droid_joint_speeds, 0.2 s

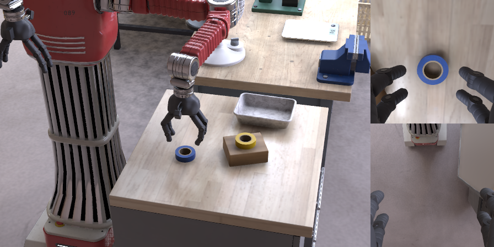R joints 117 4 -90 78 113 -97 -14, 466 72 291, 0 0 -100, 0 100 0, 126, tips 18 -74 147, 18 74 147, -18 74 147, -18 -74 147. L joints 109 85 -111 98 -90 82 -77, 434 549 77, 5 1 -100, 0 -100 -1, 71, tips 18 44 146, 18 -43 146, -18 -43 146, -18 44 147. Torso joints 439. Camera 1896 964 1171, -79 -22 -57, -25 97 -3

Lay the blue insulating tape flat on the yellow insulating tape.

[0.00, 0.00, 0.00, -0.01, 0.00, 0.00, -0.01, 0.00, 0.000, 0.000, 0.000, 0.000, 0.000, 0.000, 0.000, 0.000, 0.000, 0.000, 0.000, 0.000, -0.03, -0.04, -0.01, -0.02, 0.00, 0.00, 0.02, 0.43, 0.000, 0.000, 0.000, 0.000, 0.000, 0.000, 0.000, 0.000, 0.000, 0.000, 0.000, 0.000, 0.000]
